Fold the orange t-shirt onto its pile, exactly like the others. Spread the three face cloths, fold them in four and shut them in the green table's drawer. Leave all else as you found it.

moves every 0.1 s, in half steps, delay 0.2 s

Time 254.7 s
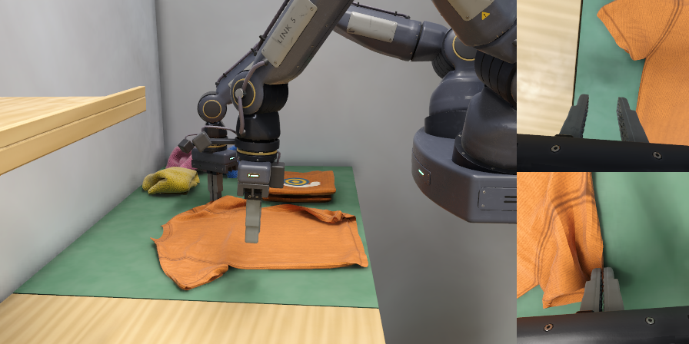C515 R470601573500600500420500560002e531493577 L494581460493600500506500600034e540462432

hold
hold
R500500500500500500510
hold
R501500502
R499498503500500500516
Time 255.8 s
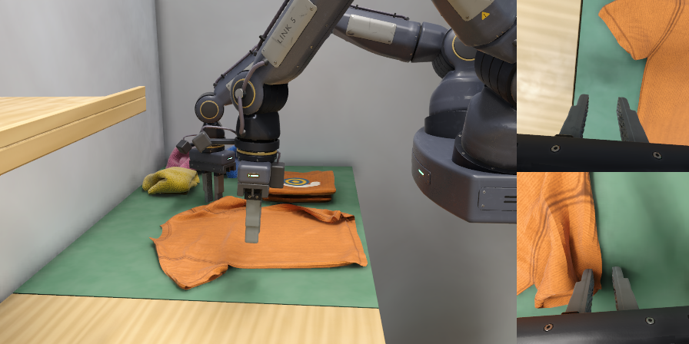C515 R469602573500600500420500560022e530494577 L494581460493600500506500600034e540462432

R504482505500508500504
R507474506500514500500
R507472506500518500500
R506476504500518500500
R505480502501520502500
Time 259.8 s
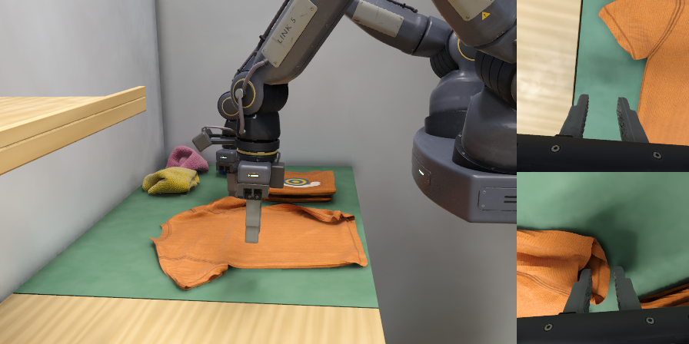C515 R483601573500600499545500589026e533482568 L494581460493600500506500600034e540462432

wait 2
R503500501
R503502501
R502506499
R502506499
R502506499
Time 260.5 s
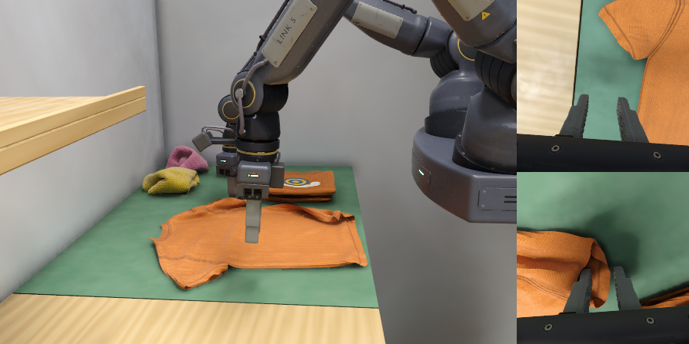C515 R483602573500600500545500589026e533483567 L494581460493600500506500600034e540462432

R503506501
R502506499500500500496
hold
R501506497500500500492
hold
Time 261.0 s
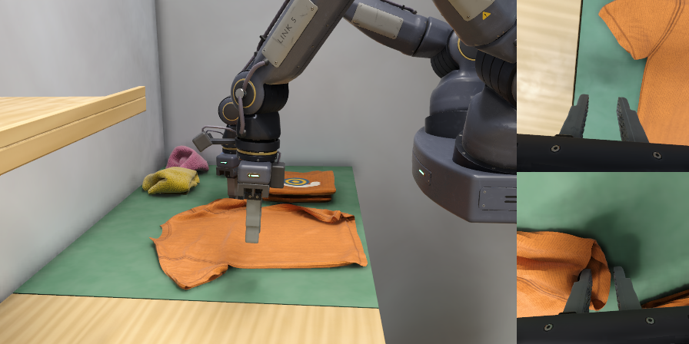C515 R483603573500600500545500589026e533484567 L494581460493600500506500600034e540462432

R501506497500500500494
R501504497
R501504497501500497496
hold
R501506497500500500497
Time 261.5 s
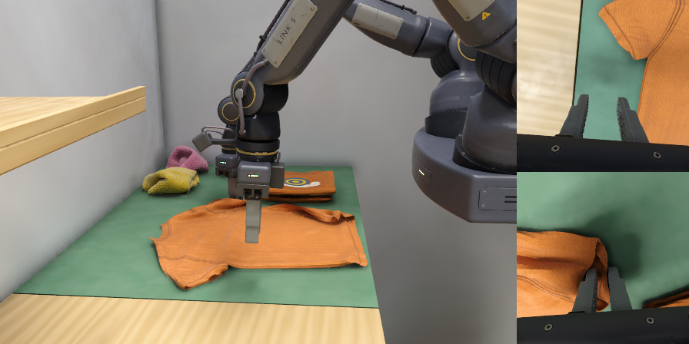C515 R482603572500600499545501589009e532484567 L494581460493600500506500600034e540462432

hold
R503504497
R500504496
hold
hold
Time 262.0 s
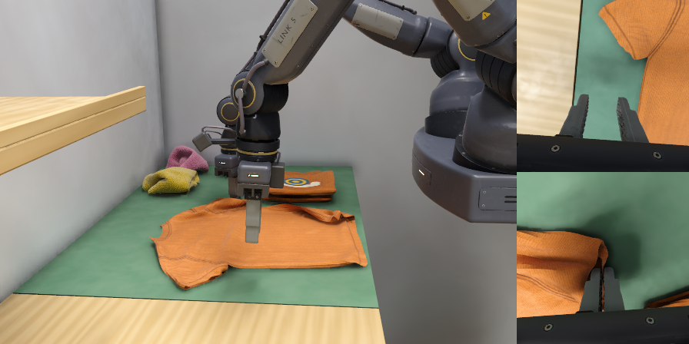C515 R482603571500600499545501589003e532484567 L494581460493600500506500600034e540462432

R504506498
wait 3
R502488495500498500500
R502472488500494500500
R499454487500492500500
R500448485500490500500
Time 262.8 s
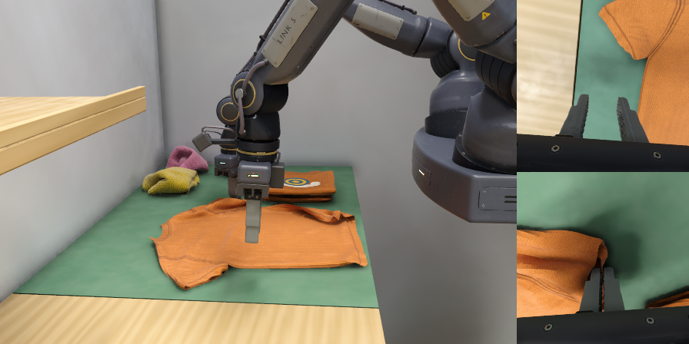C515 R482602571500600500544500590003e533484566 L494581460493600500506500600034e540462432

R500448483500488500500
R499456481502488499500
R498460475502488499500
R500464472502488499500
R501468465504486498500
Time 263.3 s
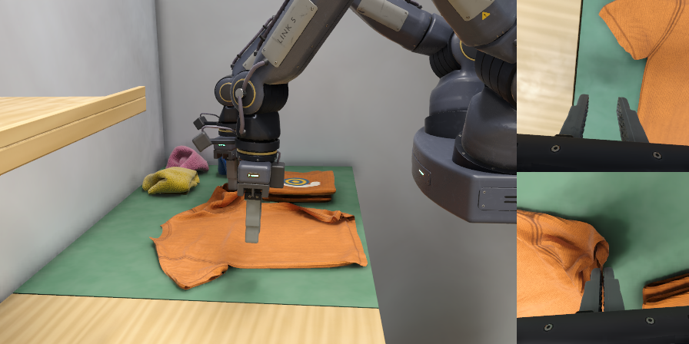C515 R481590566500600500536500593003e536475564 L494581460493600500506500600034e540462432

R499470461506484498500
R499470455506482500500
R499472455506482500500
R498476453506484498500
R498482453506484498500
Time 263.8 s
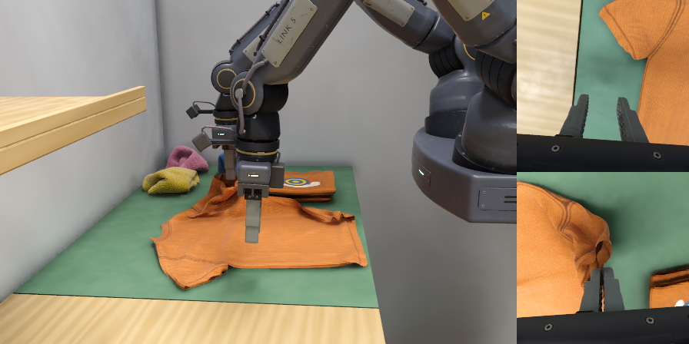C515 R481582557501600504522496597003e539471557 L494581460493600500506500600034e540462432

R500488452506482500500
R498492453506482500500
R499500455508484499500
R499506455506484500500
R499512455506484500500
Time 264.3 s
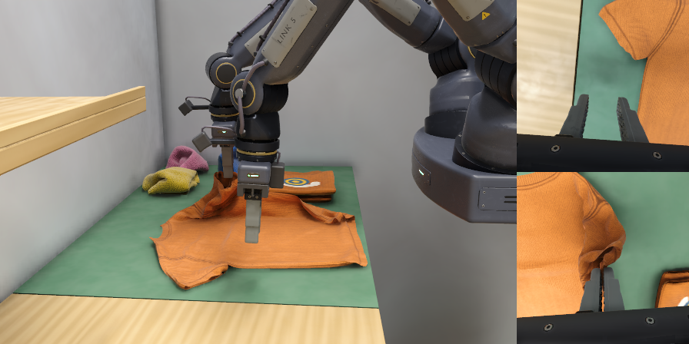C515 R480578544501599510507490599003e540470548 L494581460493600500506500600034e540462432

R499514455507484501500
R499518455507484501500
R499520455507484501500
R499522460507486501500
R499524461505486502500
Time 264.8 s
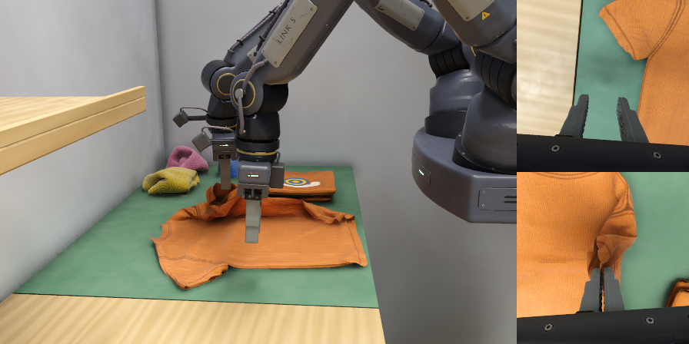C515 R479581531499599517492483598003e540475538 L494581460493600500506500600034e540462432

R500530463504486500500
R499536466503486501500
R500542468503486501500
R501544470503486501500
R501540476503490501500
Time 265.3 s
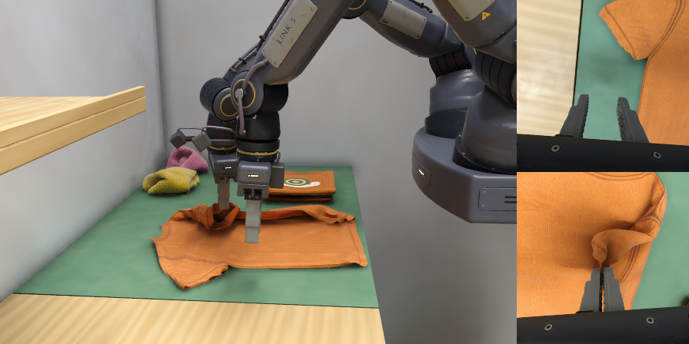C515 R478589521496598522479478595003e539484529 L494581460493600500506500600034e540462432

R500528483501492502500
R501516491
hold
hold
hold
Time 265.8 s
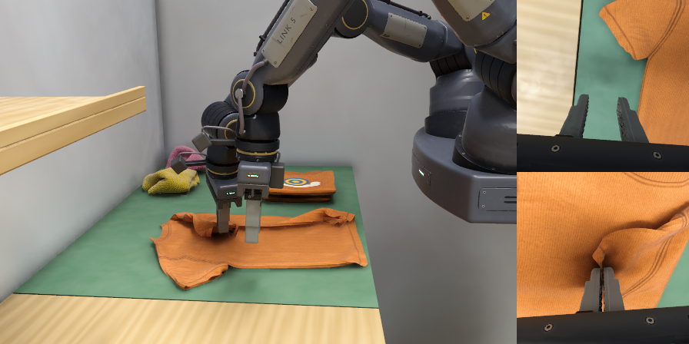C515 R478598515493597523471476593003e539492525 L494581460493600500506500600034e540462432

hold
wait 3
R502500499501500502505
R503500497501500502510
R503502497
R503502497500500500518
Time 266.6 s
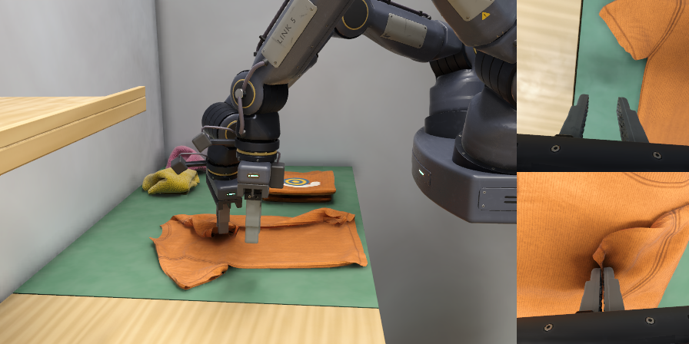C515 R478598514493597523472476593003e539492525 L494581460493600500506500600034e540462432

R504502494
R503500492497500499507
R503500492490500497500
R503500492488500496500
R503498492488500496500
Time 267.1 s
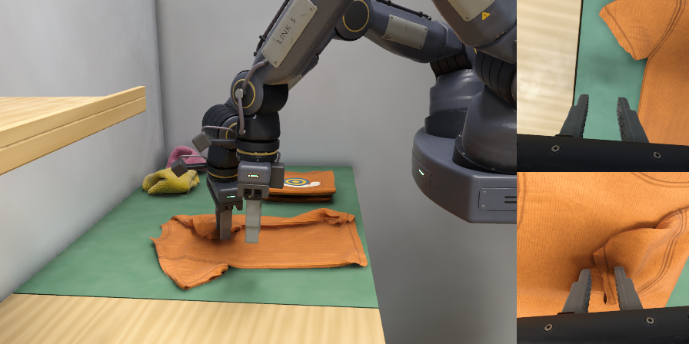C515 R478599512493597522471477593028e539493524 L494581460493600500506500600034e540462432

R505496485486500497500
R505496481486502497500
R506494478488506496503
R508490484490508497500 L500498500
R511482489490508497500 L498498501501498502500
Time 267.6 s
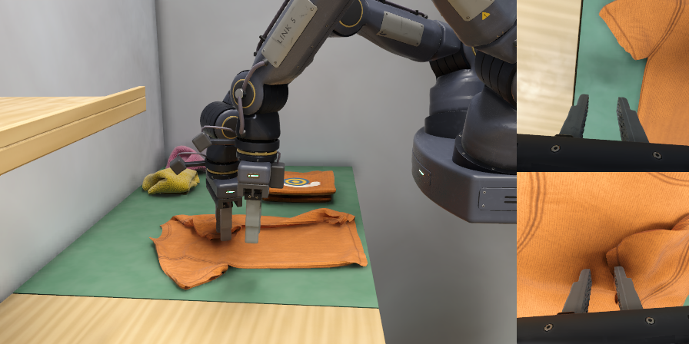C515 R479599508497599510472489595028e537492528 L494581460493600500506500600034e540462432

R516468496490510497500 L494500502501496502500
R514456498490512497500 L488500503500492500500
R517454500493512499500 L484500502500490500500e491512499
R522458500496514500500 L484500502500490500500e491512499
R533466502497516499500 L482500503500488500500e488512503
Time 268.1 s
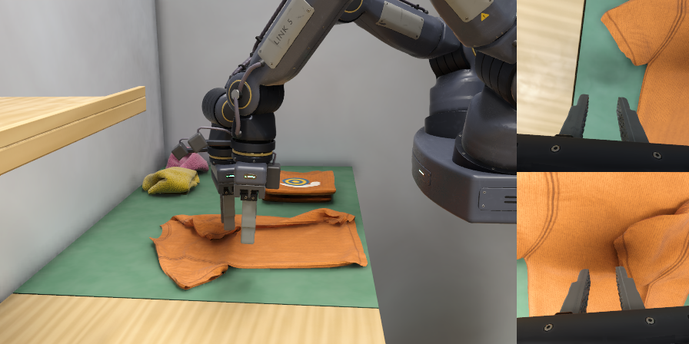C515 R482591506500600502481498598031e538486532 L492581460493600500502500600034e539463432

R543472506500518500500 L480500504500486500497e488512507
R555478512500518500500 L476502503501484502500e486512508
R569480515500518500500 L474502504499482503500e485514510
R576482517500518500500 L476504503498482501500e483514511
R580486515500516500500 L476504503500480500500
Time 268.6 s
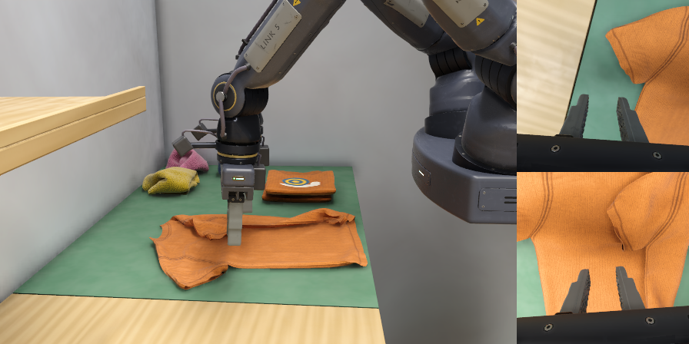C515 R492584507500600500496500600031e543473533 L486582460493600500489500599034e536466433

R575490509500510500500 L477504503500480500500
R571496499499506498500 L482504503500482500500
R569502483 L484504504500484500500
R568508466 L486504503500484500500
R567512451 L488504503500482500497
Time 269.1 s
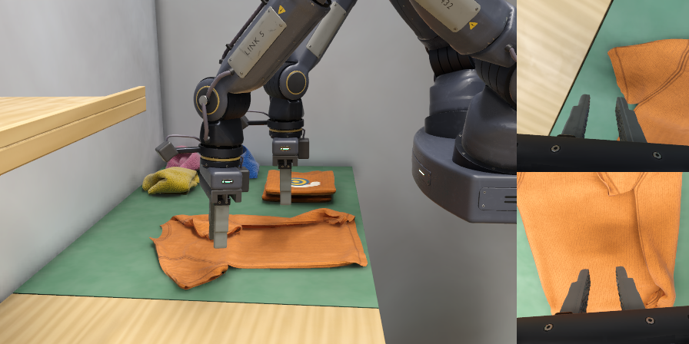C515 R512582509500600500507500600031e553461532 L480584461493600498472500596031e533469436

R565514441 L490504502500482500500
R561516438 L490504502500484500500
R554516441 L493504503502486499500
R543512452 L494502502502488499500
R533508463500500500500 L497502503500492500500
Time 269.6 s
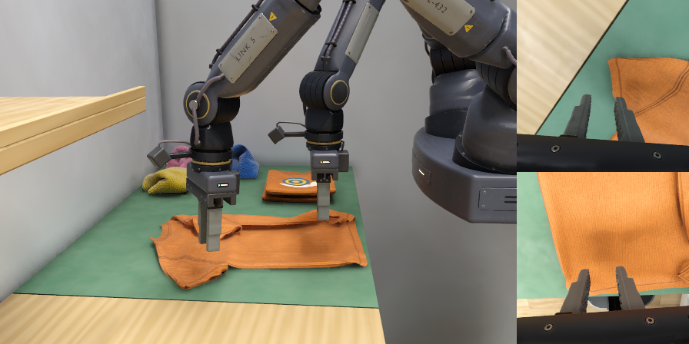C515 R528586494500600500507500600031e561460521 L476585461494600497457500590028e530471438

R520504481 L499500503
hold
hold
hold
R504498520
R508500542
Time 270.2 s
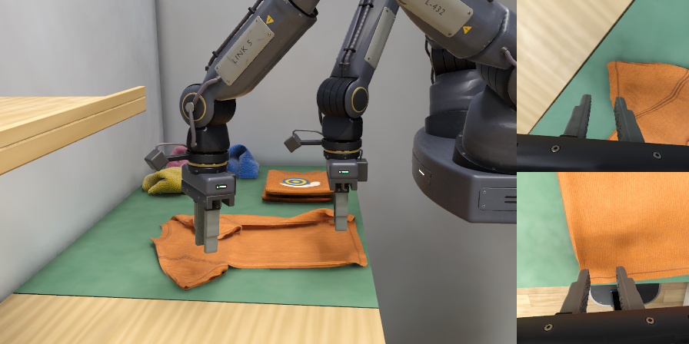C515 R534587488500600500507500600031e565462515 L475586461495600498453500588028e529472439

R511500560
R513500568
R516500576
R516500582
R516500582
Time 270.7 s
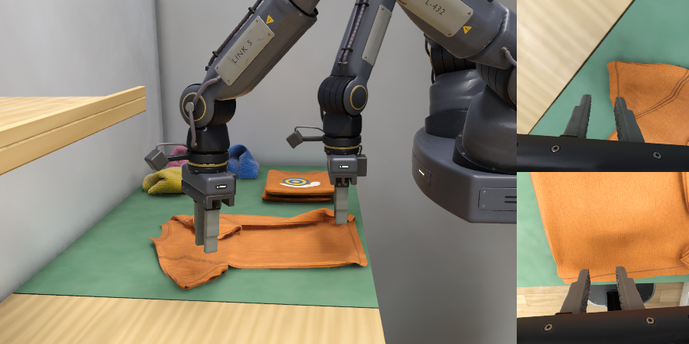C515 R536587499500600500507500600031e563458520 L475586461495600498453500588028e529472439

R515500580
R514500572
R514500566
R511500554
R509500539500500500500
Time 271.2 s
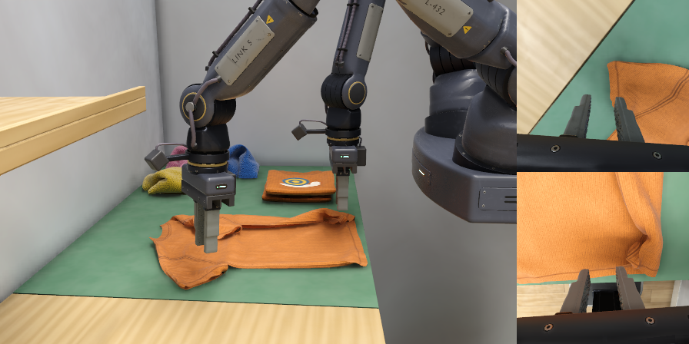C515 R539588519500600500507500600031e559454532 L475586461495600498453500588028e529472439

R506500521
hold
hold
hold
R501508502
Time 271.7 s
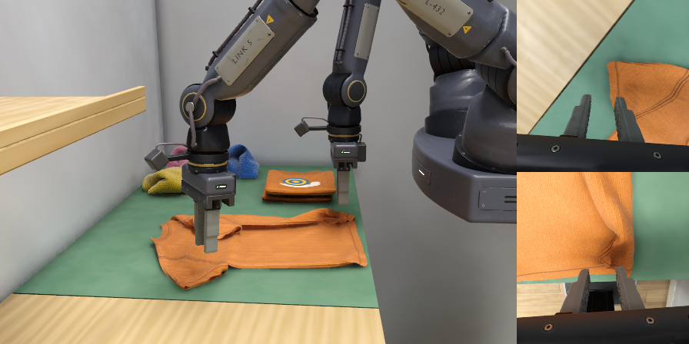C515 R541588528500600500507500600031e558453537 L475586461495600498453500588028e529472439

R502520504
R503530503
R503534501
R503534501
R503532503
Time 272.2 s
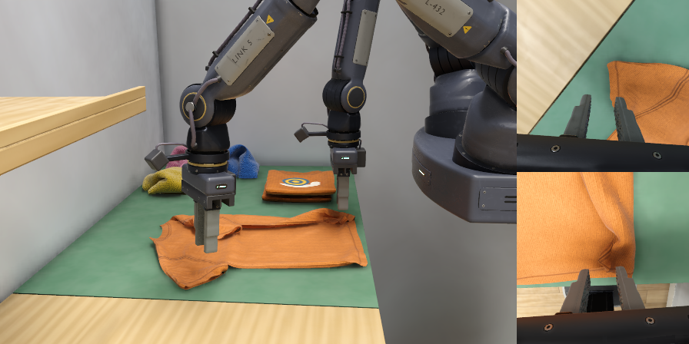C515 R541592528500600500507500600031e555457536 L475586461495600498453500588028e529472439

R503526503
R503520503
hold
hold
hold
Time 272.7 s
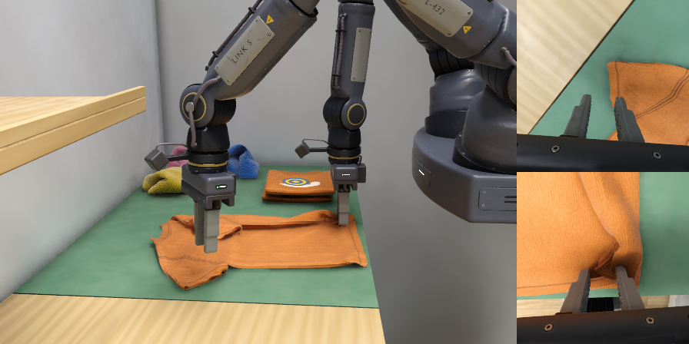C515 R541600528500600500507500600031e550464533 L475586461495600498453500588028e529472439

R503500501500500500493
hold
hold
hold
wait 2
R501500502500500500494
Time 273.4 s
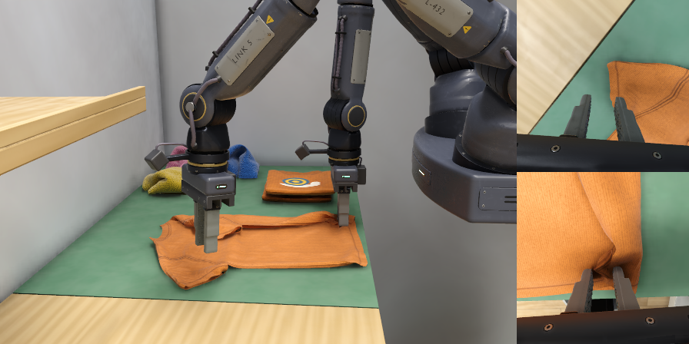C515 R541600528500600500507500600024e550464533 L475586461495600498453500588028e529472439

hold
hold
hold
R503498501498500501494
hold
hold
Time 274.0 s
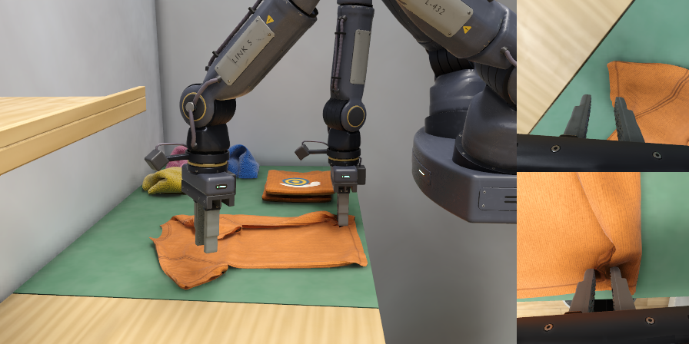C515 R541600529500600500507500600018e550464533 L475586461495600498453500588028e529472439

hold
R502500499501500502496
hold
hold
hold
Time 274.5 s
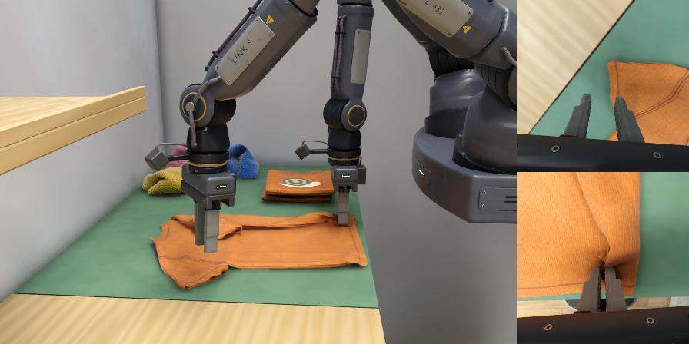C515 R541600528500600500507500600006e550464533 L475586461495600498453500588028e529472439

R501498502500500500495
hold
hold
hold
hold
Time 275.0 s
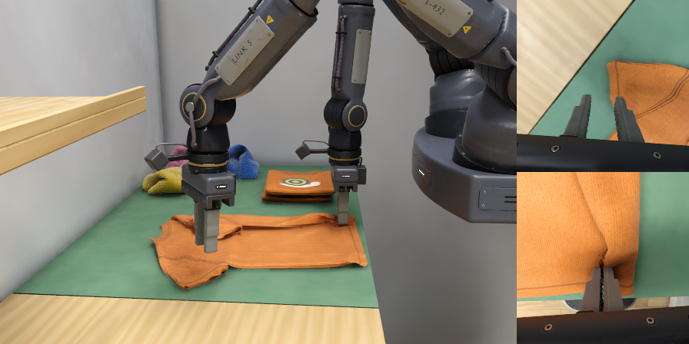C515 R541600528500600500507500600002e550464533 L475586461495600498453500588028e529472439

hold
R506496500
R511492495499500498500
R514490492
R515490494
R517494493
R517500493
R516506491
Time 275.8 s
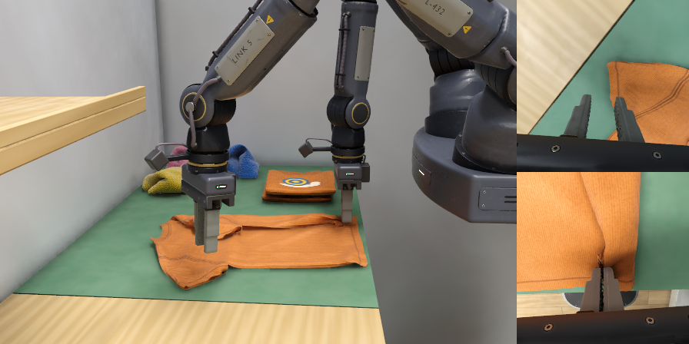C515 R543599527500600500507500600002e552462532 L475586461495600498453500588028e529472439

R514506492
hold
hold
hold
hold
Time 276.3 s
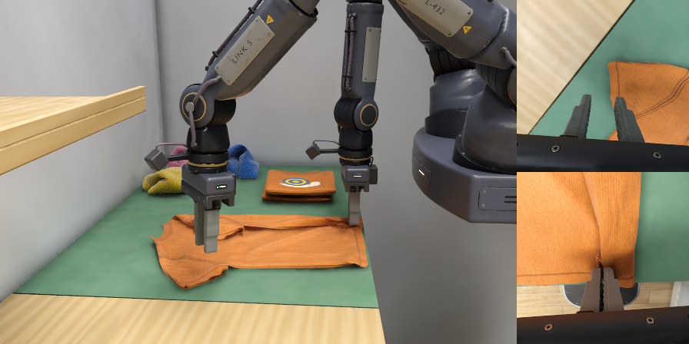C515 R547600525500600500507500600002e553463529 L475586461495600498453500588028e529472439

hold
R501500508
R499500513501500502510
R499500509501500502506
R500500500500500500515
R500500494
R501500491500500500525
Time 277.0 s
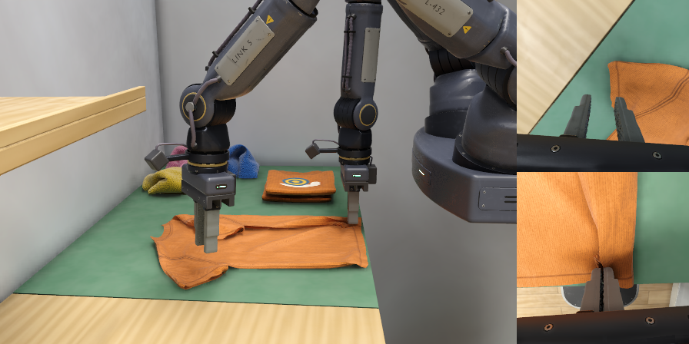C515 R546600527500600500507500600002e552463530 L475586461495600498453500588028e529472439

R502498488
R501496487500500500522
R498492486
R499486481
R498476473
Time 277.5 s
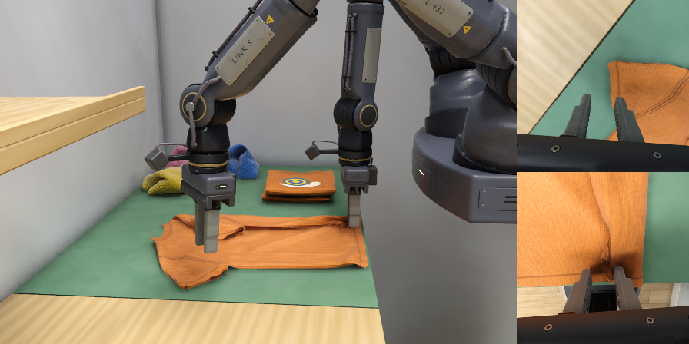C515 R546600524500600500507500600028e553463528 L475586461495600498453500588028e529472439

R495470467
R494468453
R492468438
R492472426
R489476420
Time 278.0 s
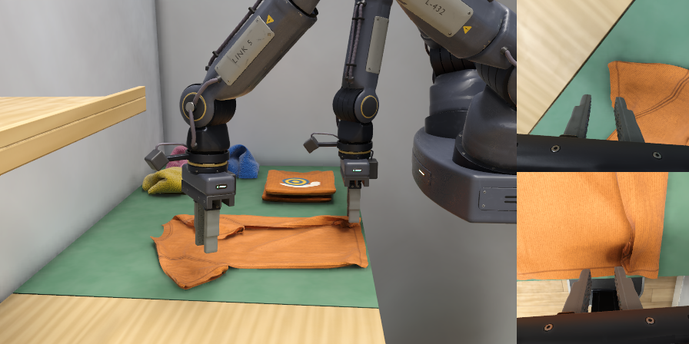C515 R545594516500600500507500600028e559459525 L475586461495600498453500588028e529472439

R489482420
R491492424
R492500426
R490506427
R492506437
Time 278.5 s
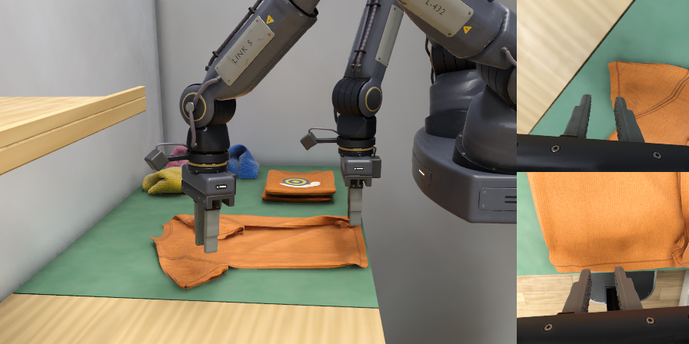C515 R541588495500600500507500600028e567459516 L475586461495600498453500588028e529472439

R495506450
R498502475
hold
hold
hold
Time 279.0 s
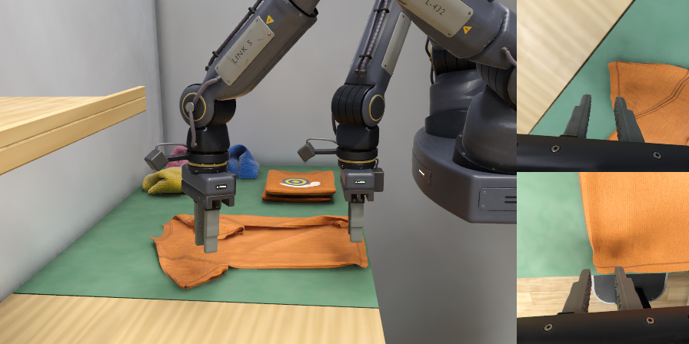C515 R539590480500600501507499600028e569464508 L475586461495600498453500588028e529472439

hold
R502506499 L497510508501488497500
R502514495 L492522516502476495500
R500520496498502501500 L487532520504470494500
R500524496 L488536518504470494500
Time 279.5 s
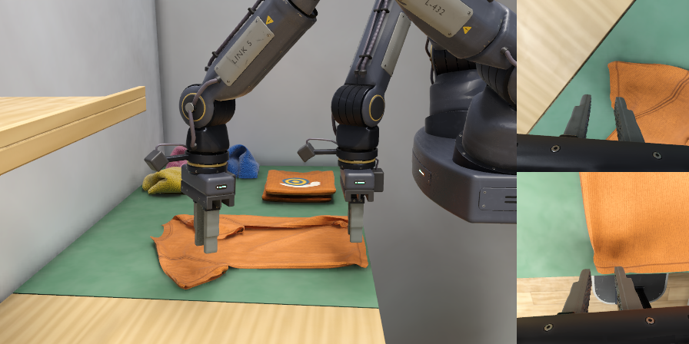C515 R539590480500600500507500600028e569465508 L475587462495600498450500587028e528473439

R503528497 L492538512502482495500
R504530498 L497540508501492497500
R503532501 L500538504
R501530502 L501532502
R503518501 L502518499
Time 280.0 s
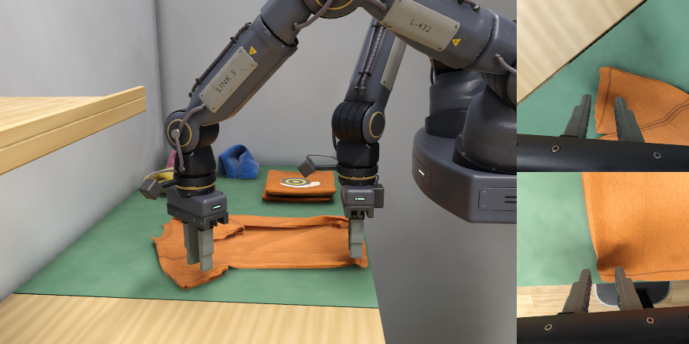C515 R539597478500600500508500600028e567470505 L472597465501600500434501575028e523483443

R503506501 L503506501
hold
hold
hold
R503500501 L500500500
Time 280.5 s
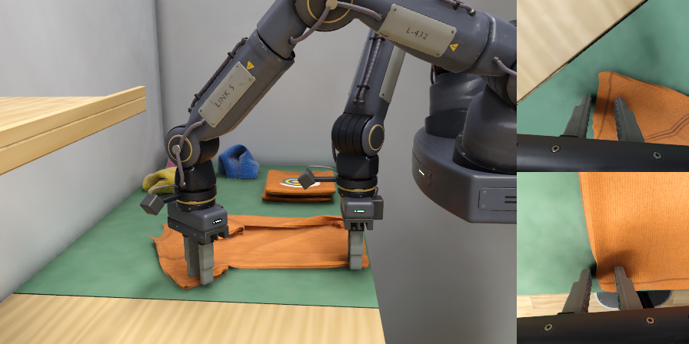C515 R539602478500600500507500600028e565473504 L472602465501600500434500575028e521486444

R503502501 L500502500
R503504501 L503504501
R501506502 L503504501
R501506502 L503504501
R503506501501502502495 L503506501500500500495
L502506504
